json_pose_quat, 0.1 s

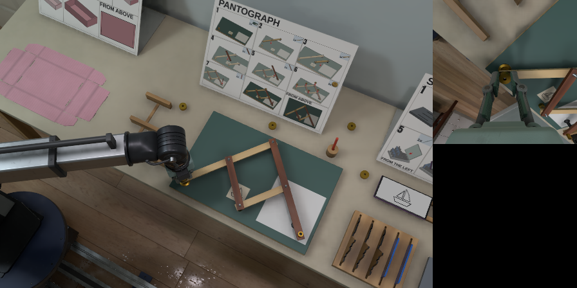R 665 418 65, -1 0 -100, 64 77 0, 22. Base. Camera 997 123 1239, -23 33 -92, 88 47 -5
{"arm": {"position": [0.665, 0.418, 0.065], "rotation": [0.003, -0.340, -0.940, 0.000], "gripper": 0.022}, "base": [0.000, 0.000, 0.000]}

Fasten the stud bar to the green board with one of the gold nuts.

{"arm": {"position": [0.667, 0.417, 0.065], "rotation": [-0.002, -0.648, -0.762, -0.002], "gripper": 0.000}}
